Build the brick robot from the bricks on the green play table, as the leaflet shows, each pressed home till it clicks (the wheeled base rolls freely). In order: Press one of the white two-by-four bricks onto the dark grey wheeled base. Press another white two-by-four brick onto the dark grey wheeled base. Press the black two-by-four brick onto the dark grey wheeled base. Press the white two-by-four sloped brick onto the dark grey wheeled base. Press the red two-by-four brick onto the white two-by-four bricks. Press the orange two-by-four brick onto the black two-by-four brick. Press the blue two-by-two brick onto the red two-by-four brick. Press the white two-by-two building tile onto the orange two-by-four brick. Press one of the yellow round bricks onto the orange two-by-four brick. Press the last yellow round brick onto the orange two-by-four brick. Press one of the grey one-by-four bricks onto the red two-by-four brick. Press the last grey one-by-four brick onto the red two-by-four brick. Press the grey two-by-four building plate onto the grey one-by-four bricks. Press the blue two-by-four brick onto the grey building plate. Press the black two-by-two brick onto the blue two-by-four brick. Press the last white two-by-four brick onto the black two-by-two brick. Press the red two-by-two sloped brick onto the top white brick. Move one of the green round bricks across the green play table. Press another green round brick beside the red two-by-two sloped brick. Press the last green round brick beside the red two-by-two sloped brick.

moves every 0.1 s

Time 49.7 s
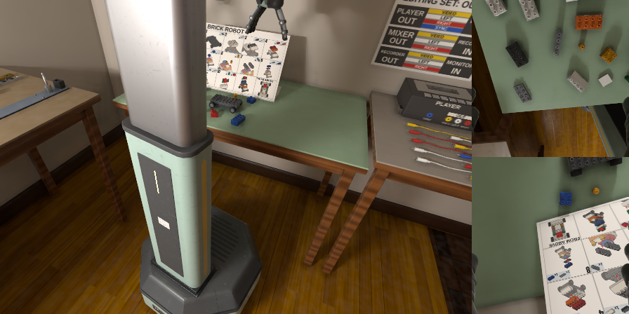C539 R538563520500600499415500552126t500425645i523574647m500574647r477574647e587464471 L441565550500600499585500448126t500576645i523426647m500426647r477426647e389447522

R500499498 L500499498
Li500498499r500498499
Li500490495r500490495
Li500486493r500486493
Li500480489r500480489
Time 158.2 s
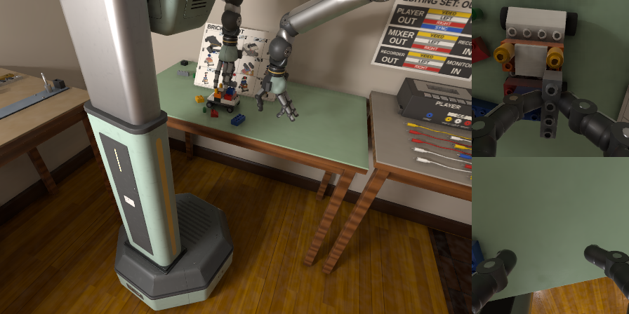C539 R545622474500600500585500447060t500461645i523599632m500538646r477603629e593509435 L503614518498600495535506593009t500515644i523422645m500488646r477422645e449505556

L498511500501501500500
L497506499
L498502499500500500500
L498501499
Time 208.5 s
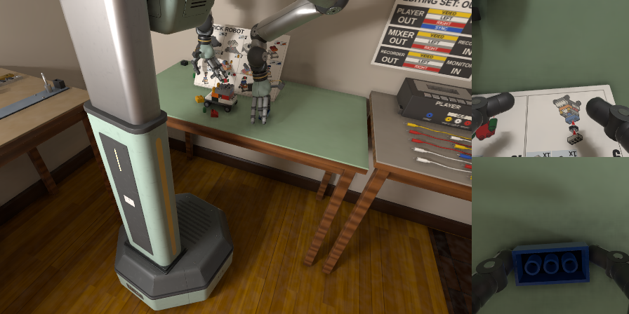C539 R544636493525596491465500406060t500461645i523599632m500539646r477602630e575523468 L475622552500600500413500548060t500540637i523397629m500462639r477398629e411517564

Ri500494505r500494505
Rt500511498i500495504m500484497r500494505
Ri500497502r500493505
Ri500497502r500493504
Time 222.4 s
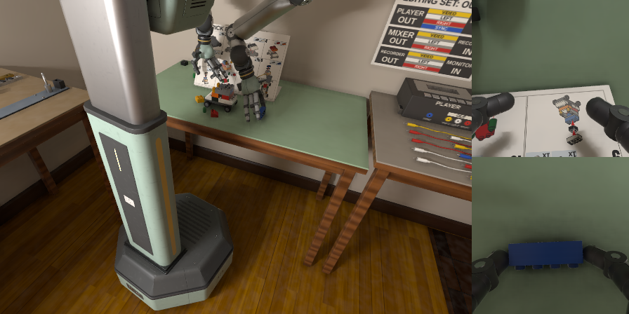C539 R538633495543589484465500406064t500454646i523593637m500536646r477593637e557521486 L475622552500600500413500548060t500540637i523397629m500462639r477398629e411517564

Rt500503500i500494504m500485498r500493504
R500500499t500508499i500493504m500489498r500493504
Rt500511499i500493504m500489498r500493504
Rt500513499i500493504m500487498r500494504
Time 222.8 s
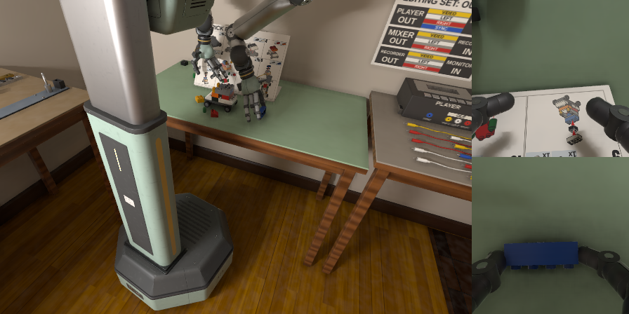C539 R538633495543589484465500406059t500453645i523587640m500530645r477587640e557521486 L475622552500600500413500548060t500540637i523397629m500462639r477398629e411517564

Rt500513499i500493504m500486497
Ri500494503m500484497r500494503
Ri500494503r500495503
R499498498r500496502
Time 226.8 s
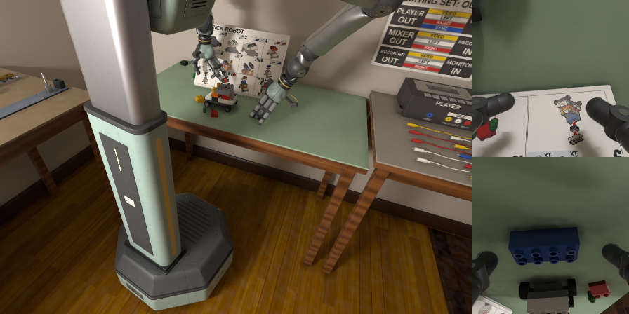C539 R539632494458589516464499407093t500443645i523602629m500554647r477602629e593516431 L476622552500600500413500548060t500540637i523397629m500462639r477398629e411517564

R496491503490501474500
R496492504489501473500
R497492504489501474500
R498493503492501479500
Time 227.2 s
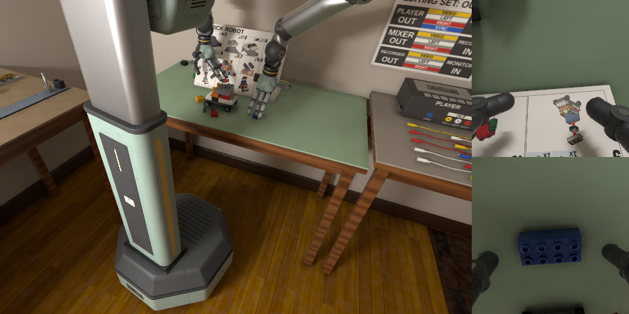C539 R539629495494600501462499407092t500444645i523602629m500554647r477602629e588513451 L475622552500600500413500548060t500540637i523397629m500462639r477398629e411517564

hold
R499499499499500497500
hold
hold
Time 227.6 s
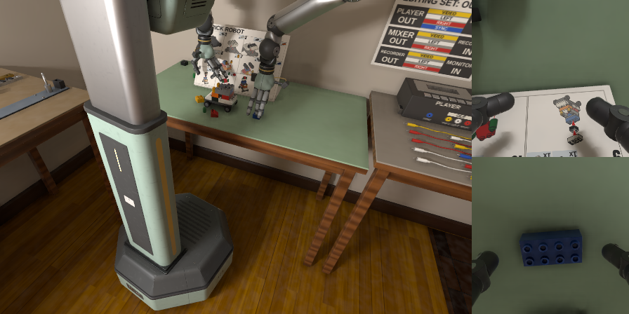C539 R539629495500600500462500407092t500444645i523602629m500554647r477602629e585512457 L475622552500600500413500548060t500540637i523397629m500462639r477398629e411517564

hold
hold
Re500499503 Le501503501
R500498499 L499498499
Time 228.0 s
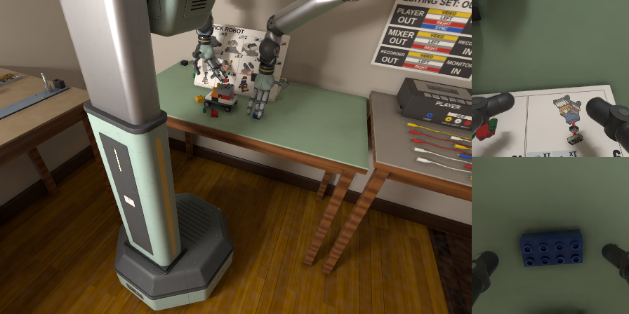C539 R539629495500600500462500407092t500444645i523602629m500554647r477602629e585512458 L475622552500600500413500548060t500540637i523397629m500462639r477398629e411517565

Re501503500 L499498499e499505501
Re502505499 Le500507501
Re502507499 Le500508501
Re502506499 Le500507501
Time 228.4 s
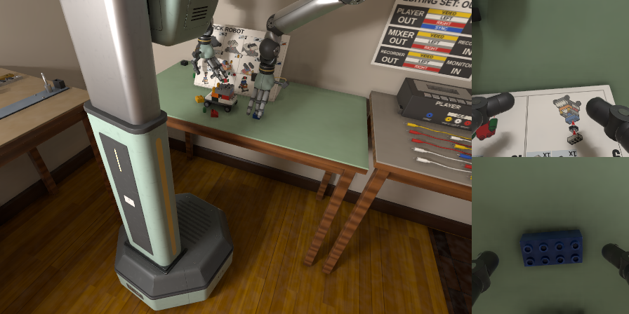C539 R539629495500600500462500407092t500444645i523602629m500554647r477602629e586514457 L475622552500600500413500548060t500540637i523397629m500462639r477398629e410520565

R499499499e502507499 Le499508501
R498499499e502508498 Le499510501
Re502507498 L500498499e500509501
Re502507498 Le500508501
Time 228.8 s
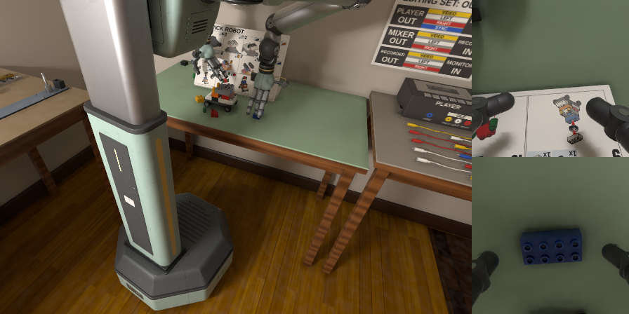C539 R539629495500600500462500407092t500444645i523602629m500554647r477602629e587517456 L475622552500600500413500549060t500540637i523397629m500462639r477398629e409523566

Re501507498 Le500508501
Re501506499 Le500508501
Re501507498 Le500509501
Re501508498 Le500509501
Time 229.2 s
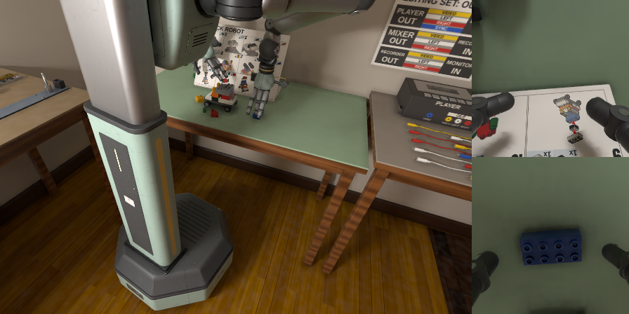C539 R539629495500600500462500407092t500444645i523602629m500554647r477602629e588520454 L476622552500600500413500548060t500540637i523397629m500462639r477398629e408527566

Re501508497 Le500509501
Re501509497 Le499510501
Re501509497 L499499499e499511501
R499500499e500508497 L499500499e500510500
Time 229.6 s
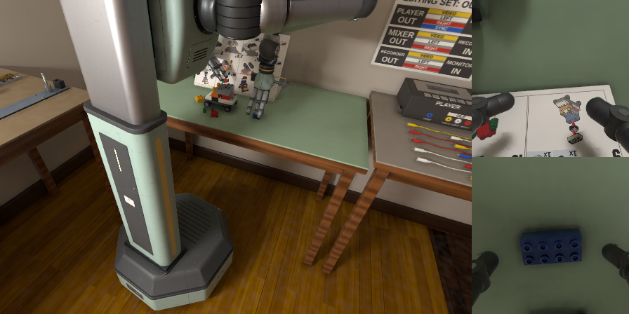C539 R539629495500600500462500407092t500444645i523602629m500554647r477602629e588523453 L475622552500600500412500548060t500540637i523397629m500462639r477398629e407531566

Re500508497 Le500510500
Re500508497 Le500509500
hold
Re500505499 Le501505500
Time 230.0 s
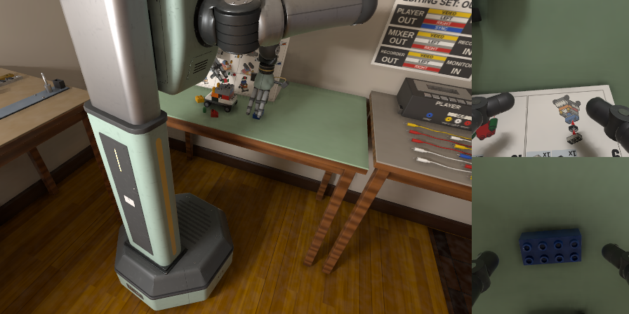C539 R539629495500600500462500407092t500444645i523602629m500554647r477602629e588526451 L475622552500600500412500548060t500540637i523397629m500462639r477398629e406534567

Re500506499 L500500499e501506500
Le501505500
hold
L499500499
hold
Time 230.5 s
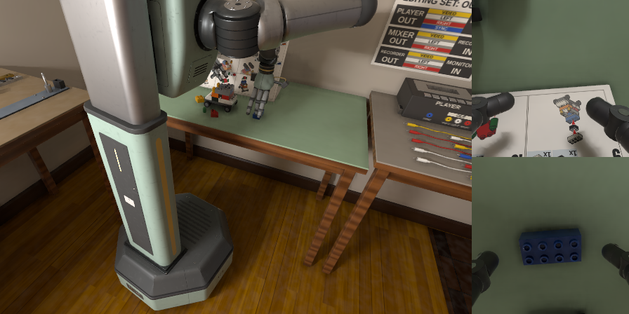C539 R539629495500600499462500407092t500444645i523602629m500554647r477602629e589527451 L475622552500600500412500548060t500540637i523397629m500462639r477398629e406536566

hold
hold
R498501499t500502500m500498500
R496501499t500505500m500495500
R496501499t500509500
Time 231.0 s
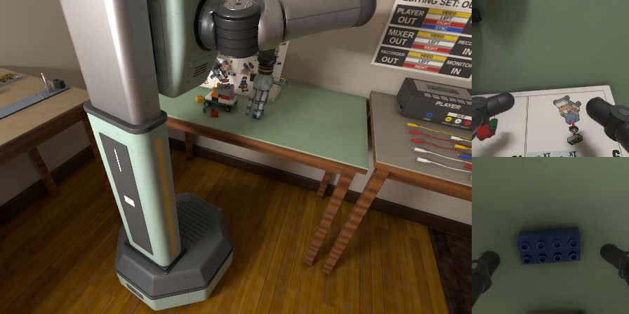C539 R538629495500600499462500407087t500446645i523602629m500551647r477602629e588528451 L475622552500600500412500548060t500540637i523397629m500462639r477398629e406536566

R496502500t500504500m500495500
R496507500t500502500m500495500
R496513499500499500500t500501500
R498514499
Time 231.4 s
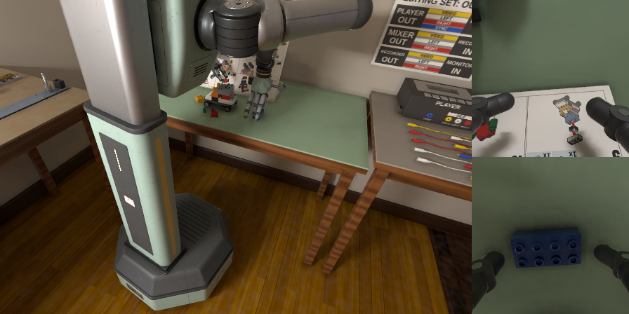C539 R537634495500600499463499407079t500449645i523602629m500546647r477602629e588530453 L475622552500600500412500548060t500540637i523397629m500462639r477398629e406536566

R499511499t500503500
R499506499t500501500m500497500
R500502499t500508500i500497503m500486499r500497503
Rt500502500i500501500m500499500r500501500
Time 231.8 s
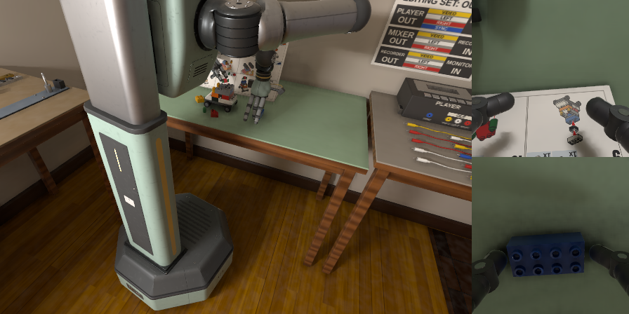C539 R537636495500600499463499407069t500453645i523602630m500539646r477602630e588532454 L475622552500600500412500548060t500540637i523397629m500462639r477398629e406536566

Rt500502500m500503500
Rt500499500m500499500r500501499
Rt500502500m500495500
R499500500t500506500m500493500
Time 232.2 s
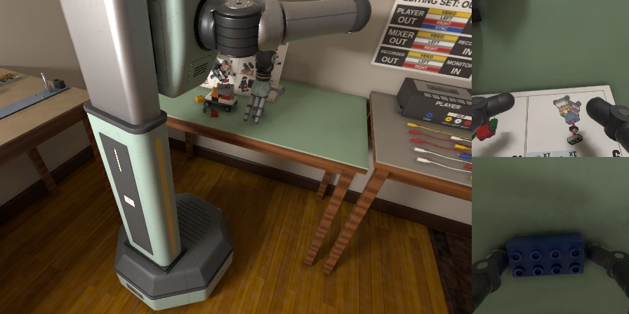C539 R537636495500600499463499407067t500454645i523601630m500538647r477601631e588532454 L475622552500600500412500548060t500540637i523397629m500462639r477398629e406536566

Rt500510500m500495500
Rt500511500m500495500
R500500499t500506499i500500499m500488498r500501499
Rt500515497i500498502m500471492r500499501
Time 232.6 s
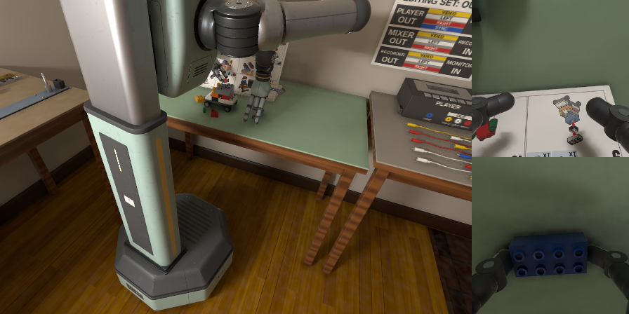C539 R537636495500600499463499407059t500460645i523600631m500536647r477600632e588532454 L475622552500600500412500548060t500540637i523397629m500462639r477398629e406536566

Rt500524494i500495504m500458484r500496504
Rt500526494i500494505m500459485r500493505
R499495499t500529493i500493505m500459485r500493506 L488497501e490493499
R499488499i500494505r500493505 L467491503e469479496
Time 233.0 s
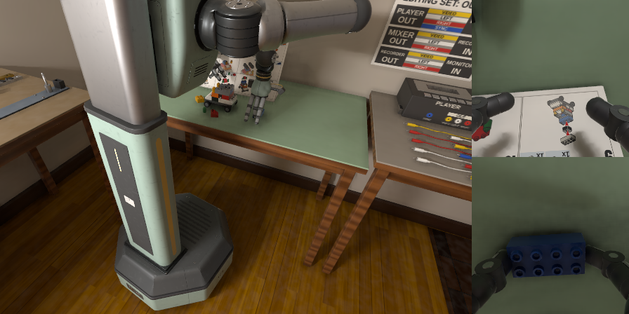C539 R537636495500600499463499407057t500459645i523594636m500534646r477594636e588532454 L474622553500600500412500548060t500540637i523397629m500462639r477398629e404534566

R494474501i500495504r500493504 L450489507e452470491
R485456505i500494504r500493504e492467505 L440491513e443469486
R474449511i500497502r500494503e483455516 L439495519e443476481
R462454516500499500500i500499501r500493504e472454528 L441497525e444491478
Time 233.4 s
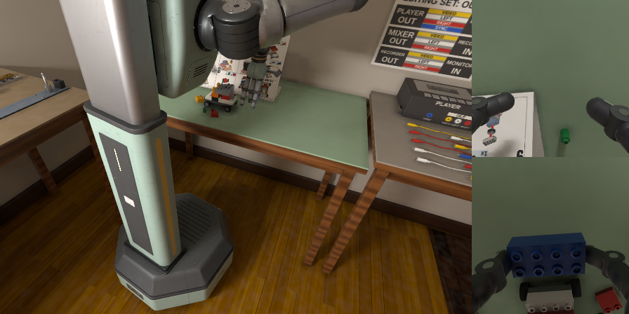C539 R529617499500600500463500407057t500460645i523586642m500534646r477585641e584519456 L446618560500600500413500548060t500540637i523397629m500462639r477398629e380522560

R452464520e463459536 L445498532e449505479
R447474523499499501500r500494503e460472540 L451500539500500500500e460510481
R450485521499499501500 L459501547
R460498517500499500500 L468502554
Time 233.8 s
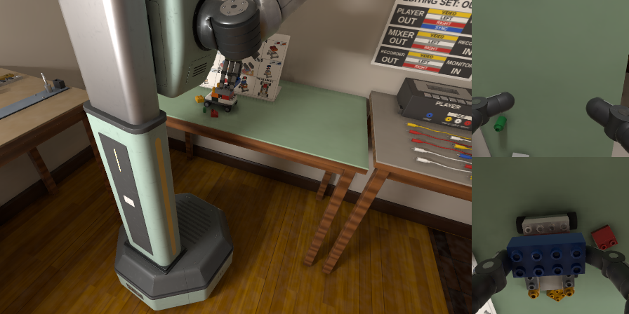C539 R509608507500600499464499407057t500460645i523589640m500534646r477579645e568506473 L428618576502600499413502548060t500540637i523397629m500462639r477398629e362525552

R475505510 L480502558
R490504504 L492503560
L503504561
L512506561501500500500
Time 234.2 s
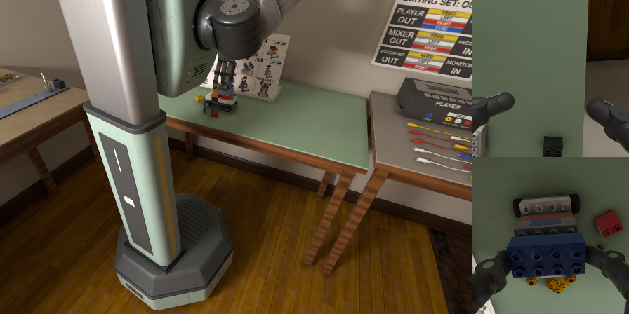C539 R503609510500600499465499406057t500460645i523589640m500534646r477579645e562507479 L423621606501600499412502548060t500540637i523397629m500462639r477398629e370526557

L519508559
L525510556
L527512549e573513517
L526515539
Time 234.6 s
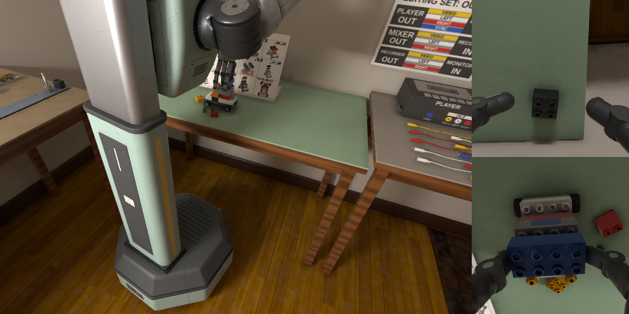C539 R503609511500600499465499406057t500460645i523589640m500534646r477579645e562507479 L433626630501600498412502548060t500540637i523397629m500462639r477398629e397529565

L521512526
R500499498 L511506510
L505501501
hold
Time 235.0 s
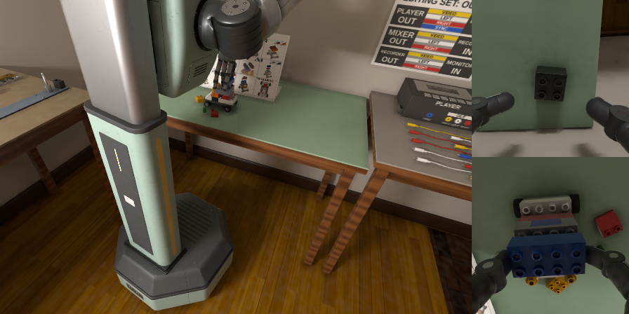C539 R503609510500600499465499406057t500460645i523589640m500534646r477579645e562507479 L437629635501600499412502548060t500540637i523397629m500462639r477398629e412535566

hold
hold
hold
R502500499 L501499496
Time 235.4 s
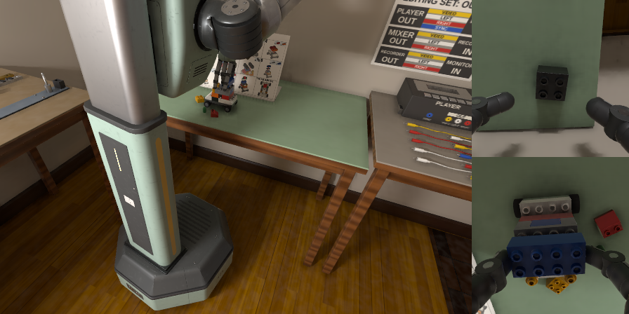C539 R503609510500600499465499406057t500460645i523589640m500534646r477579645e562507479 L437629635501600500413501548060t500540637i523397629m500462639r477398629e412535566

L501499496
R501499498
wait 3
Lt500504503m500496502
L500498498t500516508m500485507
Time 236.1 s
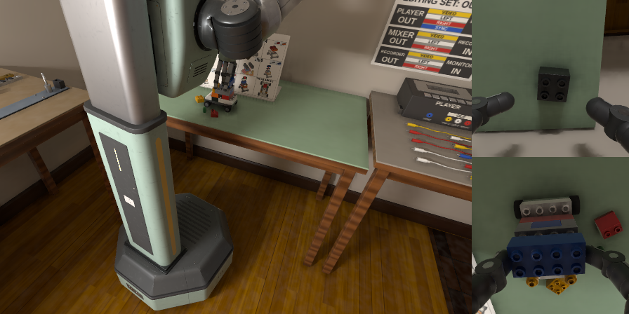C539 R503609510500600499465499406057t500460645i523589640m500534646r477579645e563507478 L437629634501600500412501548061t500540637i523397629m500461639r477398629e411534566

Lt500524510m500475509
Lt500531506m500470506
Lt500522502m500481502
Lm500488499
